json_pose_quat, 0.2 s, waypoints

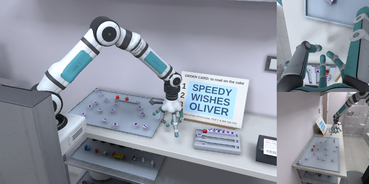R 476 -397 63, 0 0 -100, 73 -68 0, 21, tips 0 -18 144, 110 -36 132, 11 15 144, -11 15 144, -109 -35 133. Base. Camera -716 -707 860, 83 34 -45, 37 -93 -2
{"arm": {"position": [0.476, -0.397, 0.063], "rotation": [0.003, 0.917, 0.399, 0.000], "gripper": 0.021, "thumb": [0.000, -0.018, 0.144], "index": [0.110, -0.036, 0.132], "middle": [0.011, 0.015, 0.144], "ring": [-0.011, 0.015, 0.144], "little": [-0.109, -0.035, 0.133]}, "base": [0.000, 0.000, 0.000]}

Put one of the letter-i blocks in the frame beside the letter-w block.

{"arm": {"position": [0.473, -0.336, 0.063], "rotation": [0.000, 0.975, 0.221, 0.002], "gripper": 0.032, "thumb": [0.000, -0.024, 0.146], "index": [0.113, -0.037, 0.129], "middle": [0.014, 0.019, 0.147], "ring": [-0.014, 0.020, 0.147], "little": [-0.114, -0.037, 0.128]}, "base": [0.000, -0.001, -0.001]}
